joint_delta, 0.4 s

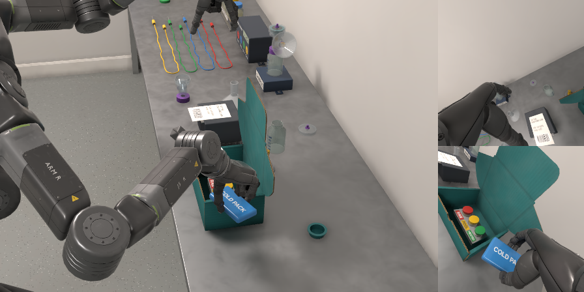R joints 31 62 -41 112 48 -60 30, 458 -302 133, 0 0 -100, 98 21 0, 50, tips 15 13 124, 23 78 125, 6 78 125, -10 42 56, -22 41 51. L joints 73 18 -42 82 36 -99 36, 602 129 355, 0 0 -100, -100 0 0, 96, tips 15 12 123, 24 -105 124, 6 -106 125, -10 -40 66, -21 -39 60. Torso joints 372. Base. Camera -12 -1252 1009, 34 75 -57, 91 -41 0

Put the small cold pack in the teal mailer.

R569297446499301288701486t501522496i499489498m500489497r500500500l501499500 L500500500501500500500500t500500500i500500500m500500500r500500500l500500500 B500500500
